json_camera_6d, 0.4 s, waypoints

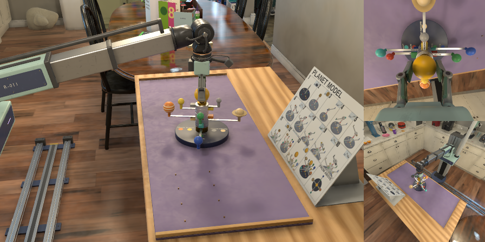R 71 -96 1560, 2 88 47, -8 47 -88, 51. Camera 819, -2 -88 -47
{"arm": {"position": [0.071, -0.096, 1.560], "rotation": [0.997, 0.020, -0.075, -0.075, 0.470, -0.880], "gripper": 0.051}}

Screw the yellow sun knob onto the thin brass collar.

{"arm": {"position": [0.071, -0.094, 1.561], "rotation": [0.492, 0.396, -0.775, -0.870, 0.237, -0.432], "gripper": 0.041}}
